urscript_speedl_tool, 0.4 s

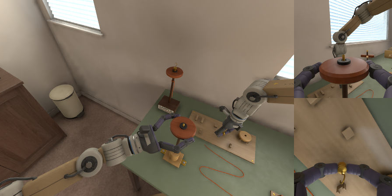R 391 633 345, 0 100 1, 94 0 33, 10, tips 0 -15 130, 0 11 130. L 118 392 239, 95 -14 29, 29 0 -96, 76, tips 0 48 146, 0 -44 147. Base. Head -12 46. Camera 655, 0 72 69, 100 0 0

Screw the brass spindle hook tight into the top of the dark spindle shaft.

speedl(in_tool([0.000, -0.087, -0.191, -0.01, -0.01, -0.57]), a=5) # right
rq_move(255) # right
set_thumb([0.000, 0.000, 0.000]) # right
set_index([0.000, 0.000, 0.000]) # right
speedl(in_tool([0.000, 0.000, 0.000, 0.00, 0.00, 0.00]), a=5) # left
rq_move(132) # left
set_thumb([0.000, 0.000, 0.000]) # left
set_index([0.000, 0.000, 0.000]) # left
set_base([0.000, 0.000, 0.000])
set_head([0.00, 0.00])
